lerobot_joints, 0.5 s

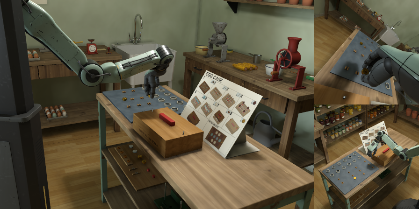R joints 62 33 73 38 -100 -76, 463 -460 149, 1 0 -100, 92 39 0, 19, tips 19 37 148, 31 75 150, 8 76 149, -14 52 67. Torso joints 785. Base. Camera -1001 -586 674, 93 6 -37, 8 -100 4
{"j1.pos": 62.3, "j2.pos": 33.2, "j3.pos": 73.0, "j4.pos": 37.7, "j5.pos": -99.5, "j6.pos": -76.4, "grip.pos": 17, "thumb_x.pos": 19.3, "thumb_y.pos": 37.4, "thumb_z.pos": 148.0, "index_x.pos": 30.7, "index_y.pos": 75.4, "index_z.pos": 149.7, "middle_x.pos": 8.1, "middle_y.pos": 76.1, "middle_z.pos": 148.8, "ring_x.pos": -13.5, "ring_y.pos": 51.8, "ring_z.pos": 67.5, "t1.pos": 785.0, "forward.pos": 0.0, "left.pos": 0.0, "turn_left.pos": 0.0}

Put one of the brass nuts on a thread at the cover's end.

{"j1.pos": 69.5, "j2.pos": 33.2, "j3.pos": 70.5, "j4.pos": 37.9, "j5.pos": -103.4, "j6.pos": -85.4, "grip.pos": 4, "thumb_x.pos": 20.5, "thumb_y.pos": 47.4, "thumb_z.pos": 145.6, "index_x.pos": 29.6, "index_y.pos": 69.3, "index_z.pos": 147.9, "middle_x.pos": 8.0, "middle_y.pos": 71.5, "middle_z.pos": 147.2, "ring_x.pos": -13.5, "ring_y.pos": 51.8, "ring_z.pos": 67.5, "t1.pos": 785.0, "forward.pos": 0.0, "left.pos": 0.0, "turn_left.pos": 0.0}
